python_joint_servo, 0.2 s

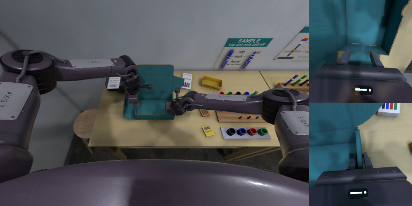R joints 64 33 -106 88 -29 -45 127, 540 -114 826, 56 0 -83, 0 -100 -1, 19. L joints 84 20 -114 75 -61 -2 56, 532 111 883, 7 0 -100, -100 1 -7, 60. Torso joints 830. Base. Head 0 58. Camera 117 0 1527, 53 0 -85, 0 -100 0
right.servo_j([1.112, 0.571, -1.857, 1.538, -0.511, -0.785, 2.213])
right.gripper.move(0.019)
left.servo_j([1.469, 0.354, -1.994, 1.307, -1.064, -0.028, 0.974])
left.gripper.move(0.060)
torso.move(0.830)
base.move(0.000, 0.000, 0.000)
head.move(0.001, 1.013)

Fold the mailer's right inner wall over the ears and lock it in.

right.servo_j([1.092, 0.539, -1.894, 1.485, -0.436, -0.790, 2.181])
right.gripper.move(0.025)
left.servo_j([1.454, 0.346, -2.002, 1.289, -1.058, -0.021, 0.965])
left.gripper.move(0.061)
torso.move(0.828)
